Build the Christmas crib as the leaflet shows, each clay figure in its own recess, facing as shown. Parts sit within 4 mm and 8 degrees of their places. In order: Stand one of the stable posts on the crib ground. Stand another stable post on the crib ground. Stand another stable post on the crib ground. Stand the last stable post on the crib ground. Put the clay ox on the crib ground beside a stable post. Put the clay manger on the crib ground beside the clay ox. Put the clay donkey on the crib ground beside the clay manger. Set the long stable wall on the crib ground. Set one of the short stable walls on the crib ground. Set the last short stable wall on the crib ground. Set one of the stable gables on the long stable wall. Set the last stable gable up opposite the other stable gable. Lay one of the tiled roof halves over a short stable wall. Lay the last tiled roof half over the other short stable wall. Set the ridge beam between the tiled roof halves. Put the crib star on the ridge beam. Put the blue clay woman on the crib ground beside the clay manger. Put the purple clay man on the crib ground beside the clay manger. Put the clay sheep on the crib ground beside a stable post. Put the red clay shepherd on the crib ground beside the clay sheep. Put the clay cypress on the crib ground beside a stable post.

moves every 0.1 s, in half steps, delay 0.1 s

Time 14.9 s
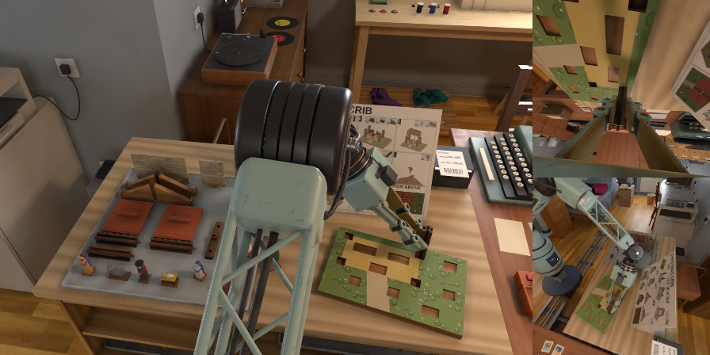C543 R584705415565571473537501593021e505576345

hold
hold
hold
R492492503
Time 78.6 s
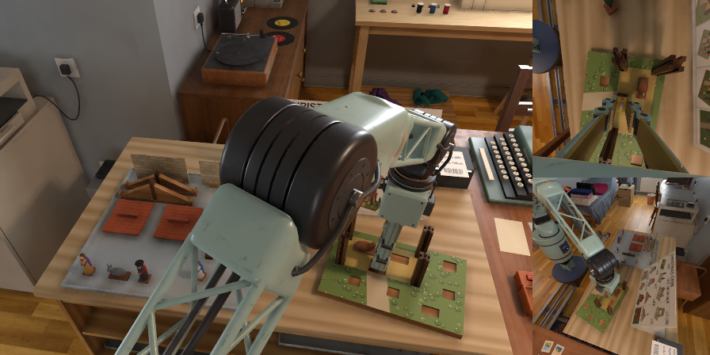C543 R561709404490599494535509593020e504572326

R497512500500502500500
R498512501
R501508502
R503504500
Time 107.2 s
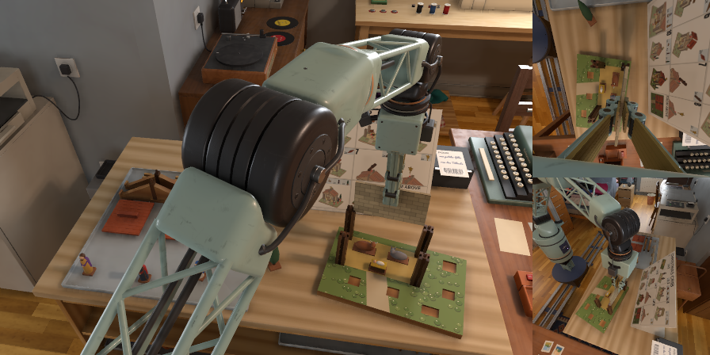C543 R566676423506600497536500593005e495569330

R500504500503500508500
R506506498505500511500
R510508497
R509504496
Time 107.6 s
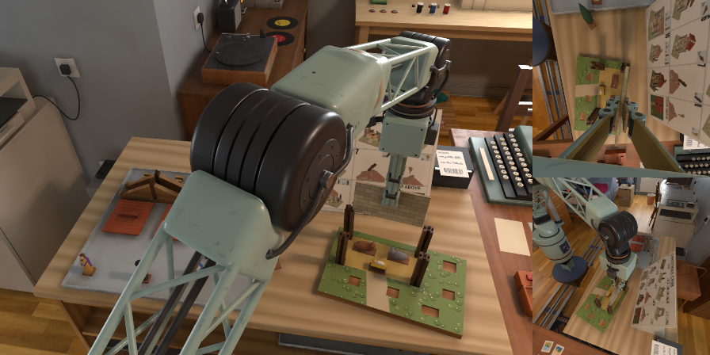C543 R566677423501600499536500593005e497569329

R508502494
R504504492
R500508493
R498510494
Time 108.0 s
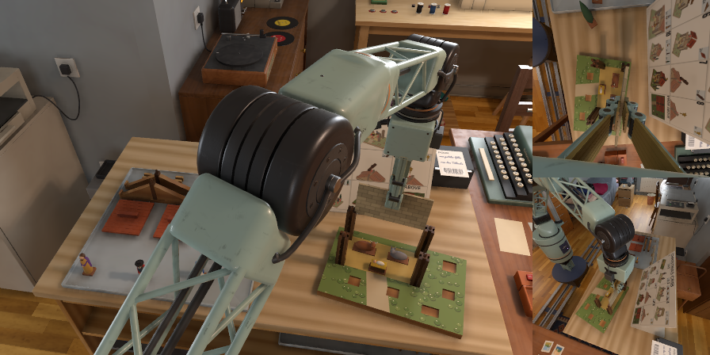C543 R567678422501600500536500593005e499570328

R502512499
R502512503
R502510503
hold
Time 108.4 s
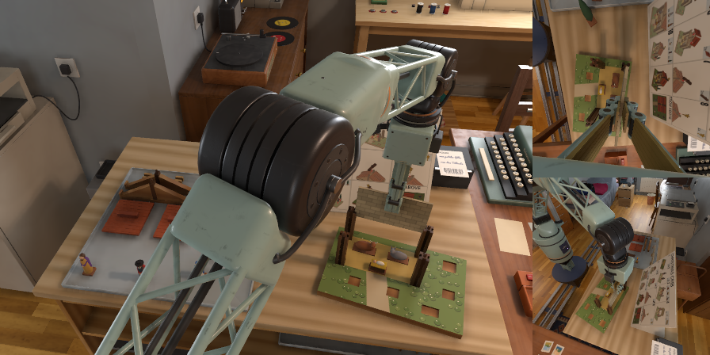C543 R567681422501600499536500593005e499570329

hold
hold
R500514500
R500532500
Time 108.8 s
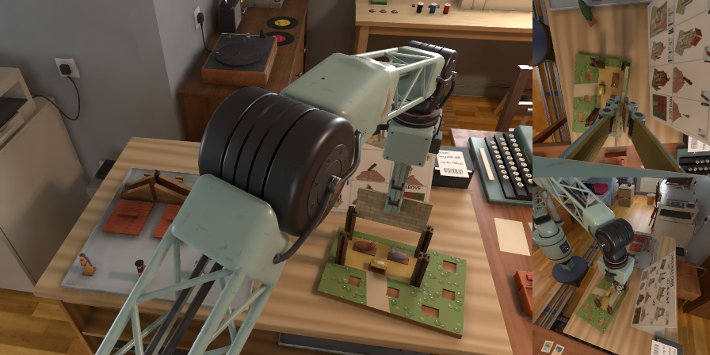C543 R567682422501600500536500593005e499570329

R500554500
R500562500
R500564500
R500558500
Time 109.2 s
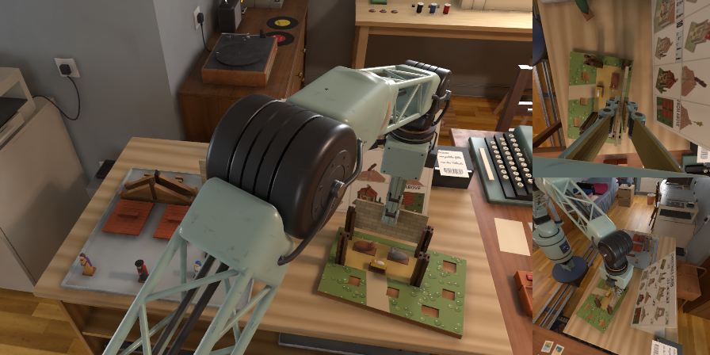C543 R567692422501600499536500593005e500573330

R500548500
R500534500500500500512
R500514500
hold
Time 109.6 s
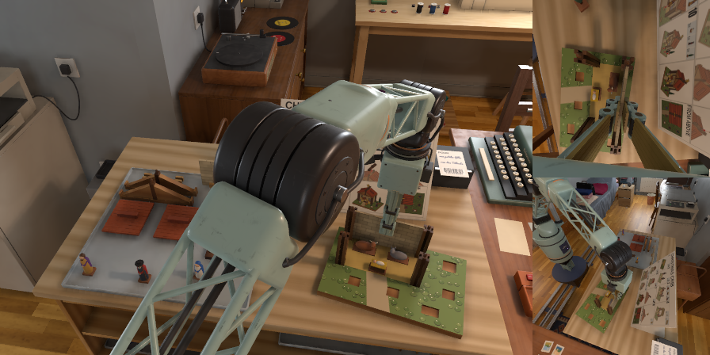C543 R567701422501600499536501593016e502577332

hold
hold
hold
R500480500
R500460500
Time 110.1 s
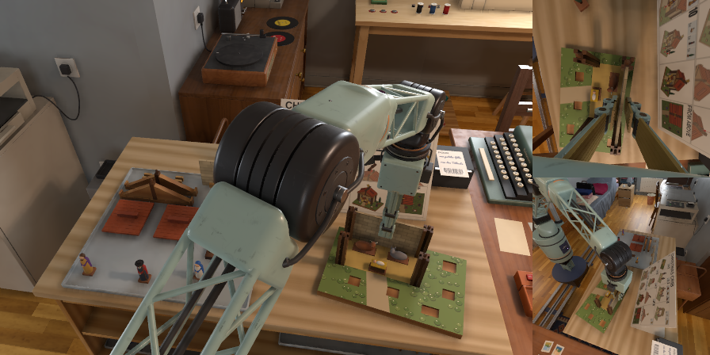C543 R567701422501600499536500593018e502576332

R500438500
R498434501
R493442505
R484456509
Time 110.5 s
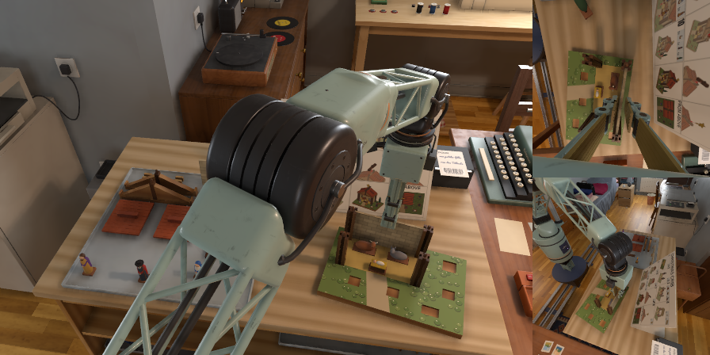C543 R567689422501600500536500593018e500572330

R468466520
R450470530500500500506
R428474544500498500500
R413478554
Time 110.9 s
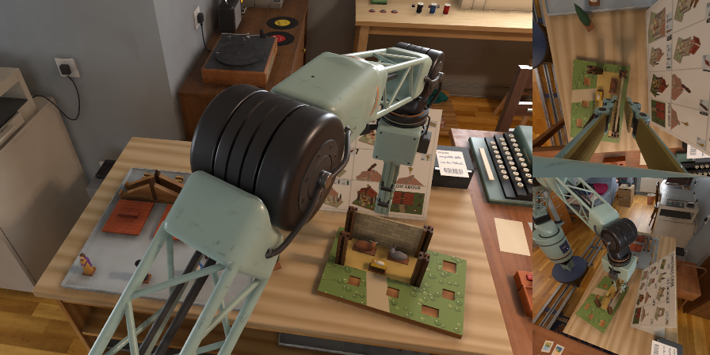C543 R560681426501600500536500593023e494569331

R403480561498496501500
R401484560500492500500
R401488560501490502500
R401488560501492502500
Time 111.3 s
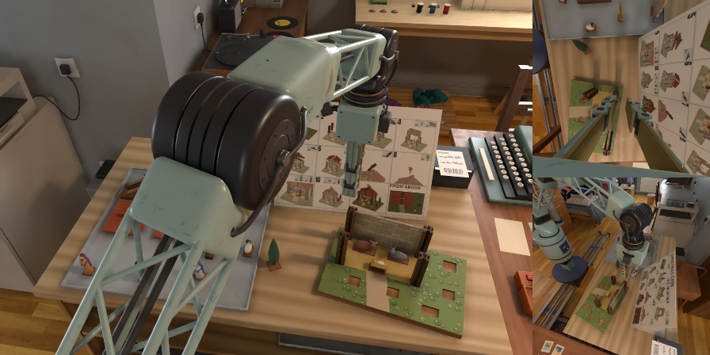C543 R540678438502600499532500595024e482569338

R403490564501492502500
R402494562500492503500
R403494564501492502500
R401498565502492503500
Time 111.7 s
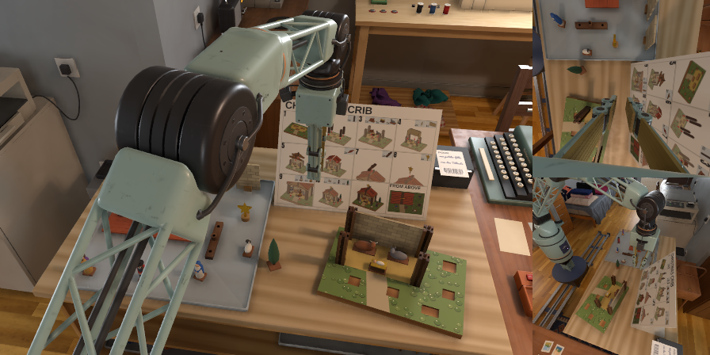C543 R522676449501600499528500596024e475571343

R401498565502492503500
R405502567501492502500
R404512568501490502500
R407516566501490502500
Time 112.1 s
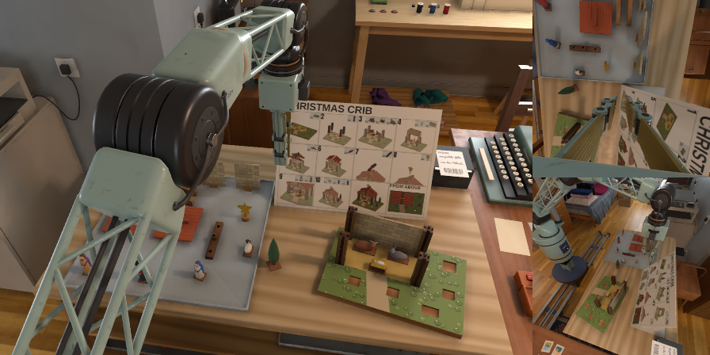C543 R499676465501600499521500598024e462580354

R416524562501492502500
R429532555
R448536541502498503500
R470536526502498503500
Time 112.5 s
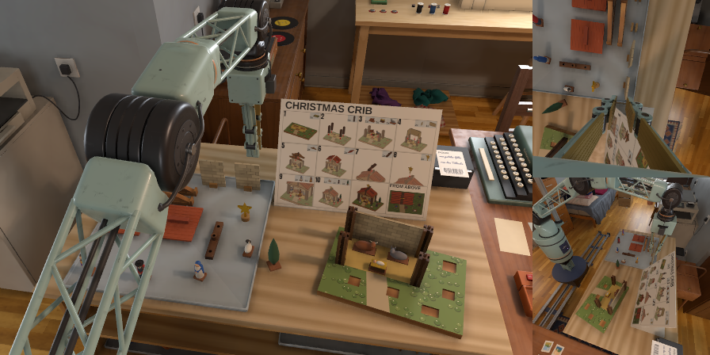C543 R484679475501600499517501599024e455590361

R488534514
R496532505
R500520500
hold
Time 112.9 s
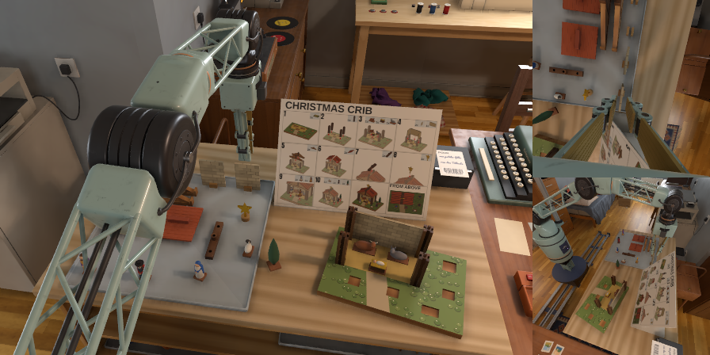C543 R480687479500600499516501599024e454595364

hold
hold
R502518499
R502540499
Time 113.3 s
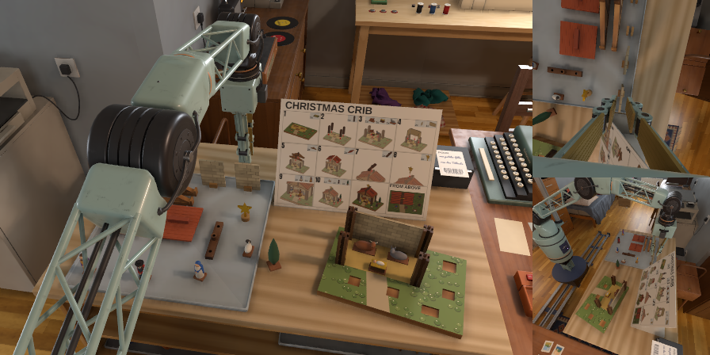C543 R480688479500600500516500599024e454595364

R500564500
R500570500
R500558500502500499500
R500540500
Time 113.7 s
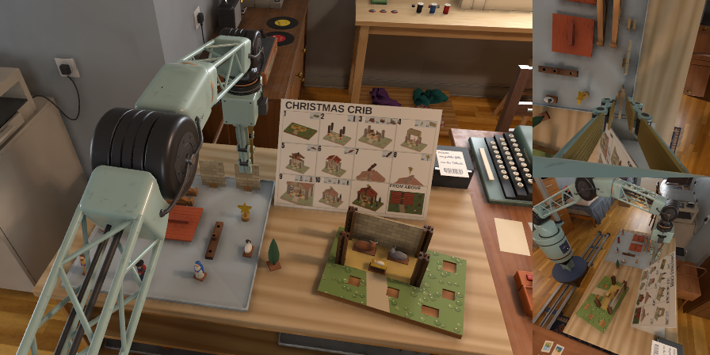C543 R480700479500600500516500599024e454598365

R500518500
R501510502
R500504500
R500502500500500500476
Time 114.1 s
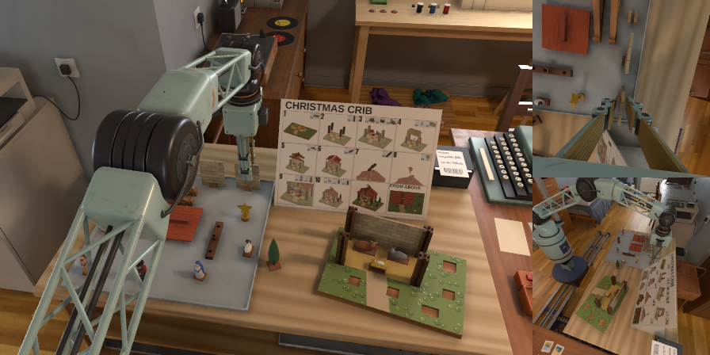C543 R480704479500600500516500599024e454598365

hold
R500500500
hold
hold
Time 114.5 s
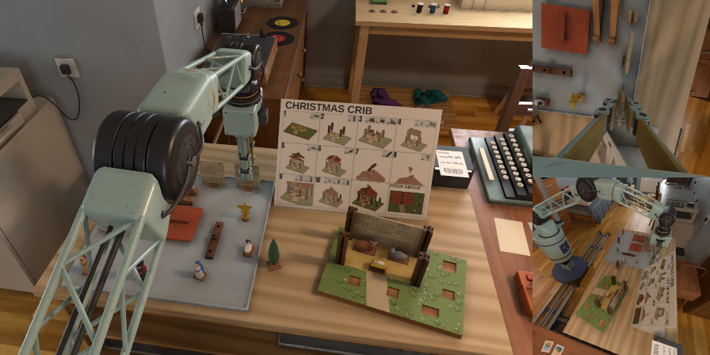C543 R480704479500600500516500599005e454598365

hold
R500498500
R500492500
R500484500
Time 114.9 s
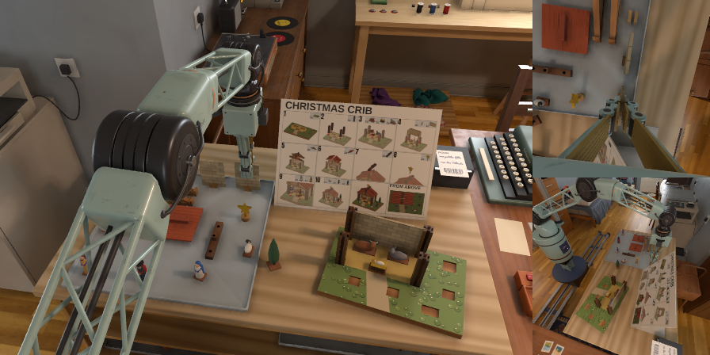C543 R480704479500600500516500599004e454598365

R500472500
R500466500
R500468500
R500478500
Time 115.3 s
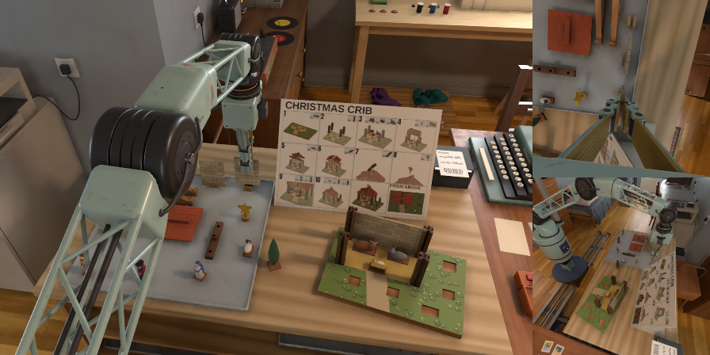C543 R480699479500600501516499599004e454596365

R500490500
R500496500
hold
hold
R500488497
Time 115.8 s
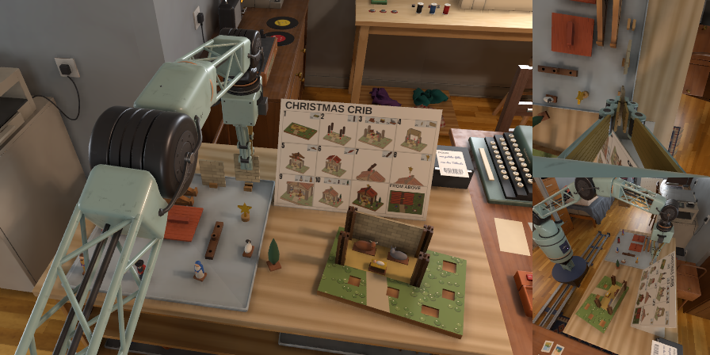C543 R480696479500600500516500599004e454596365

R503474490
R508458473
R512452455500498500500
R524444434500494500500
